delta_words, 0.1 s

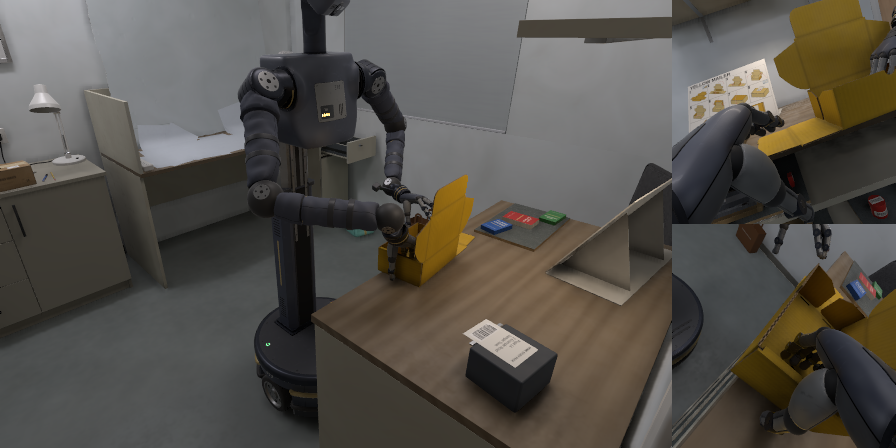R 171 604 970, 0 100 -3, 57 2 82, 70, tips 15 5 124, 21 90 126, 4 89 125, -13 90 122, -27 90 109. L 284 605 1272, 15 68 -72, -56 66 51, 96, tips 15 12 123, 21 -104 125, 4 -106 125, -13 -107 122, -28 -104 102. Base. Camera 1442, 0 43 90, 100 1 0

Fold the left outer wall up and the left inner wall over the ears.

R left 4 down 16 near 3 tipnear 2 tipleft 2 open 1t500500500i500497500m499504503r500500500l500502500 L right 2 down 20 away 13 tipaway 1 ccw 5 tipright 16t500500500i500497499m500500501r500500500l500500500 B500500500
